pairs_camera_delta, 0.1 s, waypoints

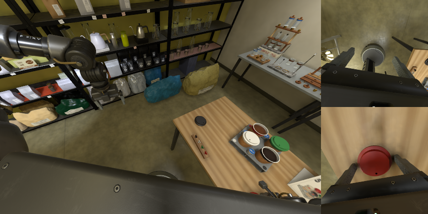R 518 512 568, 0 61 79, 83 -45 34, 110. L -265 -14 594, 0 60 80, 95 -24 18, 110. Base. Camera 776, 0 -61 -80

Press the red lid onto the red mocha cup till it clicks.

R: position x=+1 y=+1 z=+0 grip=-29 | L: position x=-1 y=+0 z=+0 rotation rx=+0.0 ry=+0.1 rz=+0.6
